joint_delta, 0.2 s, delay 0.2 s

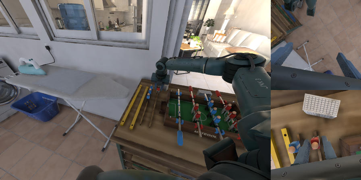R joints 99 52 -113 79 85 -69 -113, 566 -397 64, 19 -16 -97, -63 -77 0, 30. L joints 3 135 40 116 149 -97 46, 266 232 394, 0 0 -100, 0 100 0, 110. Torso joints 402. Base. Head -22 38. Camera 109 -32 483, 73 -30 -61, -37 -93 0

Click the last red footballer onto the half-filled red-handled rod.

R500500500500500500500470 B500500500 E501500
